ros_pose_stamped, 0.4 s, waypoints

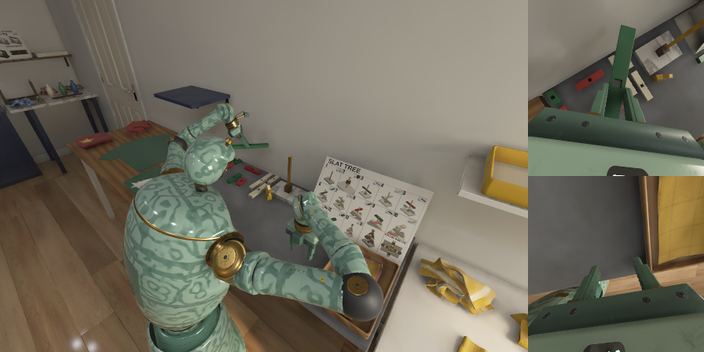R 393 -247 102, 0 0 -100, 21 -98 0, 59. L 578 373 226, 42 -26 -87, -52 -86 1, 27. Base. Camera -44 -625 789, 50 67 -55, 80 -60 -1
right_pose: {position: {x: 0.3927, y: -0.2468, z: 0.1018}, orientation: {x: -0.994, y: -0.106, z: 0.001, w: 0.001}}
right_gripper: {position: 0.0593}
left_pose: {position: {x: 0.5783, y: 0.3730, z: 0.2256}, orientation: {x: 0.932, y: -0.259, z: 0.244, w: 0.072}}
left_gripper: {position: 0.0275}
base: {forward: 0.0000, left: 0.0000, turn_left: 0.000}

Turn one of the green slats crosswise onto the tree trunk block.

right_pose: {position: {x: 0.3927, y: -0.2470, z: 0.1018}, orientation: {x: -0.994, y: -0.106, z: 0.001, w: 0.002}}
left_pose: {position: {x: 0.6173, y: 0.2703, z: 0.2729}, orientation: {x: 0.847, y: -0.466, z: 0.225, w: 0.126}}
left_gripper: {position: 0.0228}
